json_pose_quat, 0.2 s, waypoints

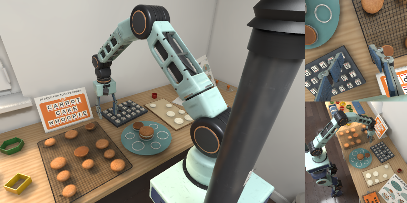R 602 73 115, 1 0 -100, 7 100 0, 66. Base. Camera -157 360 647, 69 -53 -50, -59 -80 3
{"arm": {"position": [0.602, 0.073, 0.115], "rotation": [0.004, 0.036, 0.999, 0.001], "gripper": 0.066}, "base": [0.000, 0.000, 0.000]}

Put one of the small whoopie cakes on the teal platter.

{"arm": {"position": [0.628, 0.115, 0.101], "rotation": [0.007, 0.019, 1.000, 0.004]}}
